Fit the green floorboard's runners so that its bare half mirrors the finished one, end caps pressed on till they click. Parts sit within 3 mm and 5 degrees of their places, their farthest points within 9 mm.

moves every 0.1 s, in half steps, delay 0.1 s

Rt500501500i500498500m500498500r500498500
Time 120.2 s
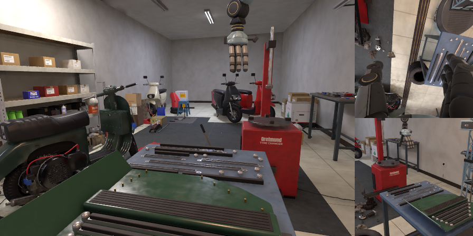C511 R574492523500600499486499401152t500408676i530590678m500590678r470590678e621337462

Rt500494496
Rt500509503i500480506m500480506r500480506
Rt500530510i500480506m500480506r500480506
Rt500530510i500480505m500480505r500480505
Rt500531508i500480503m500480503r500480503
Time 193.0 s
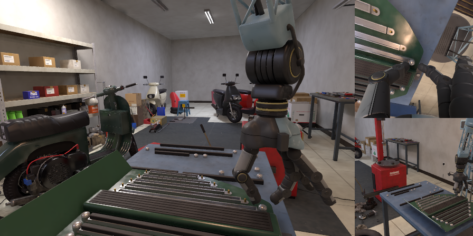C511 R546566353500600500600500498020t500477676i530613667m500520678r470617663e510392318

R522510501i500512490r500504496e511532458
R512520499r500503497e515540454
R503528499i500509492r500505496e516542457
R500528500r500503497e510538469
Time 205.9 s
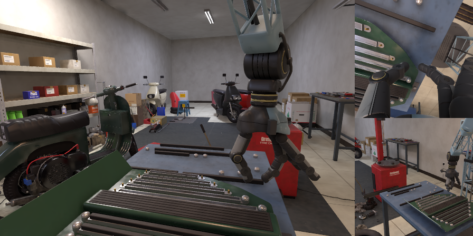C511 R549564375498600500600502499022t500476676i530623659m500521678r470624658e510401317

R557506598499500497500e486556578
R553514596e487558579
R547524586501500498500e494562571
R539530568e499558558
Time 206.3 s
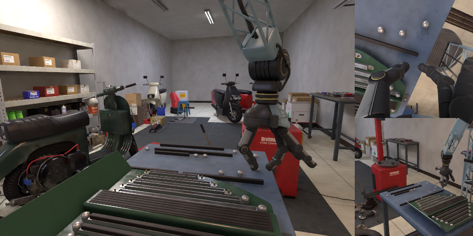C511 R560565394499600500600501499021t500477676i530623659m500521678r470624658e507412332

R528530549501500498500e503550542
R519524533
R510516519
hold
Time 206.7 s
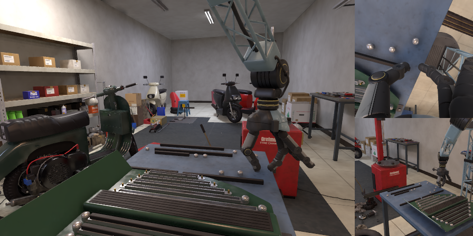C511 R565571403500600500600500499021t500477676i530623659m500521678r470624658e507422342

hold
hold
R501500512
R499502527
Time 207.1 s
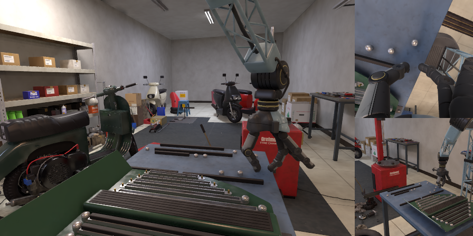C511 R566571404500600500600500499021t500477676i530623659m500521678r470624658e507423343

R501504546
R501506557
R501508557e502516544
R502510547
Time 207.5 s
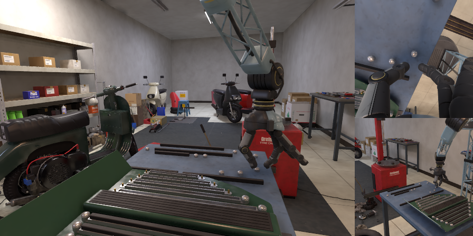C511 R566572413500600500600500499021t500477676i530623659m500521678r470624658e507424350

R500518525
R501522512
R499524502
R500520500
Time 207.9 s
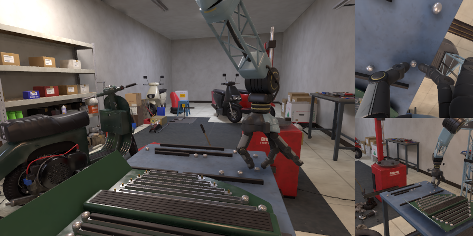C511 R566576418500600500600500499021t500477676i530623659m500521678r470624658e508428356

R500512500
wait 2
Rt500503500i500502498m500498500
R502504501t500504500m500496500
Rt500504500
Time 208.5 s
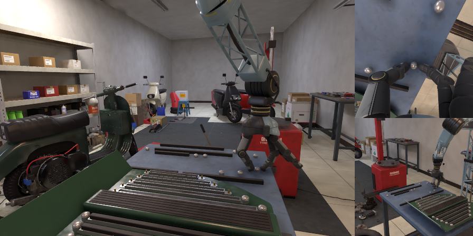C511 R566577418500600500600500499020t500477676i530623659m500521678r470624658e508430356

Rt500504500m500496500
Rt500504500m500496500
Rt500500501m500499500
Rt500502499i500501499m500497499r500499501
Ri500498501r500497503
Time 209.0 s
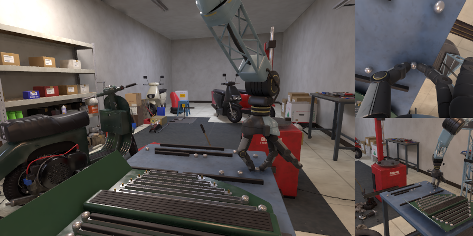C511 R566577418499600500600501499014t500480676i530622660m500518678r470624658e508430356

Rt500504499i500497502m500495499r500495504
Ri500498502m500496499r500495504
hold
Ri500502498r500495504
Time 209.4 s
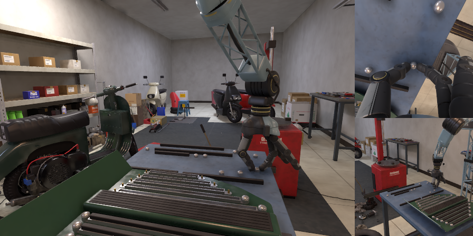C511 R566577418499600500600501499013t500480676i530615665m500517678r470618662e508430356

Rr500495504
hold
hold
R500494500
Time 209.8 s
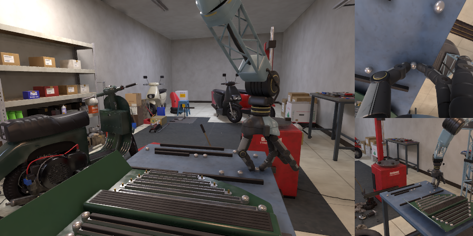C511 R566577418499600500600501499013t500480676i530612667m500517678r470614666e508430356

R500484500500500500500
R498464499e494474490
R497448496e491462486
R487438486e489444478
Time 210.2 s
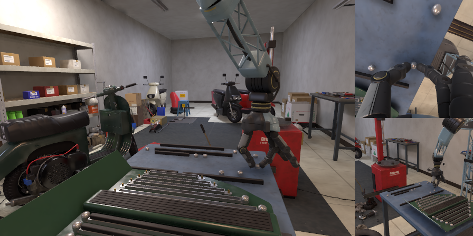C511 R566573418499600500600501499013t500481676i530612668m500517678r470613666e508427356

R478442473e487434468
R462456453e491434450
R451474435e495442436
R438490420
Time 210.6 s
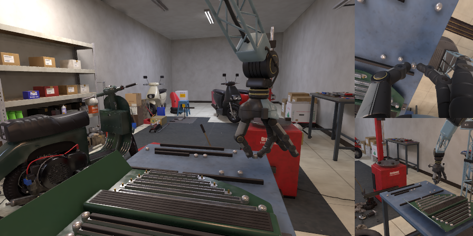C511 R560563411499600500600501499013t500481676i530611668m500517678r470613666e506416349

R432498414
R428500410e505442430
R428500410e508444434
R430500411
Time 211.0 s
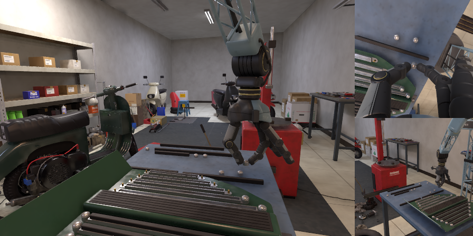C511 R547562394499600500600501499013t500481676i530611668m500517678r470613666e506405335

R434500415e511454449
R441500428498500499500e509456457
R454500442e507464470
R466498457e505474487
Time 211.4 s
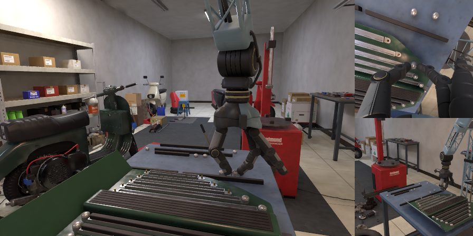C511 R534562378500600500600500499013t500481676i530611668m500517678r470613666e508395324

R478498473
R490500488
R496500495500500500500
hold
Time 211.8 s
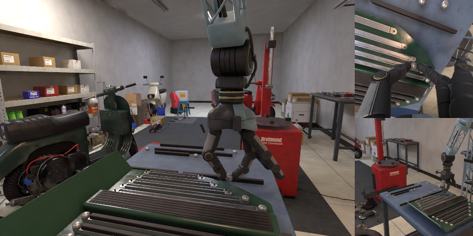C511 R530562373500600500600500499013t500481676i530611668m500517678r470613666e509391322

hold
R502500501
hold
hold
R502500501
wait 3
R500514500
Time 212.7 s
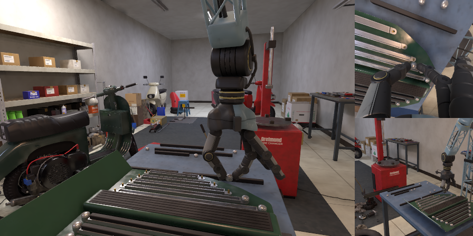C511 R531562373500600500600500499013t500481676i530611668m500517678r470613666e509391322

R500528500
R502534501
R500530500
R500522500
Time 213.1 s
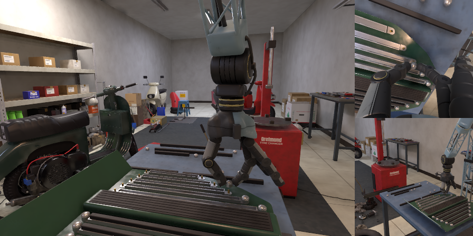C511 R531567373500600500600500499013t500481676i530611668m500517678r470613666e509396322

R500514500
R497506501
hold
R500500500
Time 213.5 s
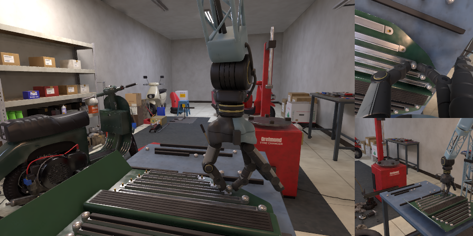C511 R530569373500600500600500499013t500481676i530611668m500517678r470613666e508399322

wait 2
Rt500502499i500504497m500497499
Rt500501500i500501499m500499500
Rt500499500i500501500m500501500
hold
Rt500498500m500501500
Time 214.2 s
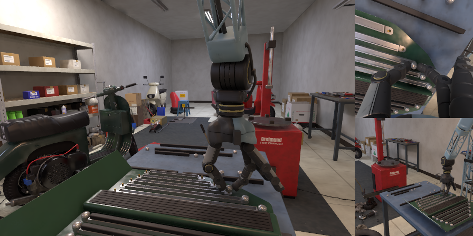C511 R531569373500600500600500499014t500481676i530610669m500518679r470613666e509399322

Rt500498500i500501500m500501500
Rt500496500m500503500
hold
Rt500496500
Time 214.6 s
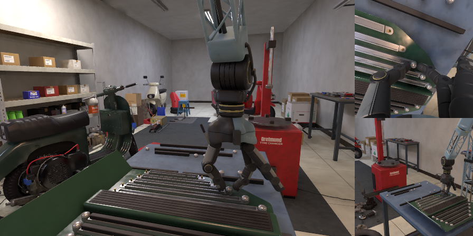C511 R531569373500600500600500499017t500479676i530612667m500519679r470613666e509399322

hold
Ri500501499
hold
R500498500
R502488501t500501500
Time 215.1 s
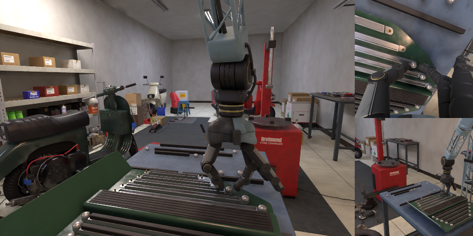C511 R531569373500600500600500499023t500475676i530609670m500522679r470613666e508399322

R504480502i500508495r500503498
R513478500i500511492r500507494
R521484500t500501500i500508494r500508493
R528496499i500509493m500499500r500505496
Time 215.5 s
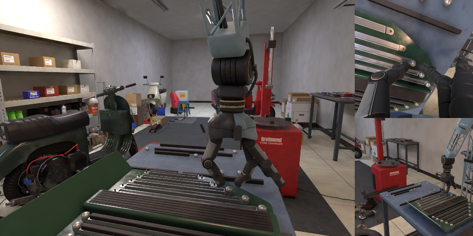C511 R531566373500600500600500499022t500476676i530613667m500522679r470617664e509396322

R525506500i500507493r500504497
R518518500i500507494
R507526499i500505496r500505496
R503528499r500505496
